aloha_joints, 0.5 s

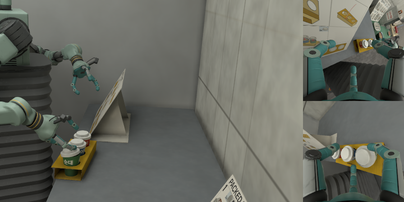R joints -53 10 49 137 -120 66 -74, 205 -379 141, 78 21 -59, -52 -32 -79, 77, tips 0 -47 146, 40 23 147, -40 23 147. L joints 38 44 -51 129 -124 65 -41, 385 23 229, 13 -81 -57, -4 -58 81, 98, tips 0 57 147, 49 -28 147, -49 -28 147. Torso joints 470. Base. Camera -74 -1619 683, 42 86 -29, 91 -42 6
[0.667, 0.760, -0.893, 2.254, -2.167, 1.143, -0.711, 0.69, 0.000, 0.057, 0.147, 0.049, -0.028, 0.147, -0.049, -0.028, 0.147, -0.917, 0.178, 0.858, 2.395, -2.087, 1.156, -1.297, 0.54, 0.000, -0.047, 0.146, 0.040, 0.023, 0.147, -0.040, 0.023, 0.147, 0.470, 0.000, 0.000, 0.000]

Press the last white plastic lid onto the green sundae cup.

[0.667, 0.761, -0.893, 2.254, -2.167, 1.143, -0.711, 0.69, 0.000, 0.057, 0.147, 0.050, -0.029, 0.147, -0.049, -0.028, 0.147, -0.900, 0.162, 0.818, 2.347, -2.074, 1.118, -1.371, 0.54, 0.000, -0.046, 0.146, 0.040, 0.023, 0.147, -0.040, 0.023, 0.147, 0.470, 0.000, 0.000, 0.000]
